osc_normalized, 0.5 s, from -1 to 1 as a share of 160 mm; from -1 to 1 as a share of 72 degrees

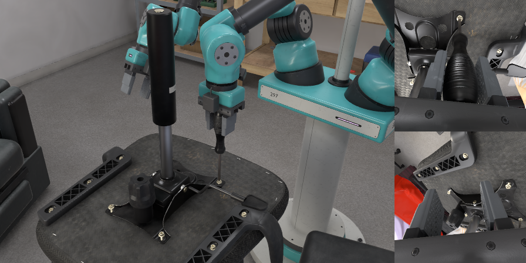R 713 -260 973, 48 -1 -88, -86 21 -47, 49. L 689 17 967, 0 1 -100, -3 100 1, 34. Camera 1319 519 1450, -63 -57 -53, -67 74 0

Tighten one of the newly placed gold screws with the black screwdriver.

[0.000, 0.000, 0.000, 0.000, 0.000, 0.000, -0.03, -0.002, -0.001, -0.001, -0.003, 0.004, -0.770, 0.99]
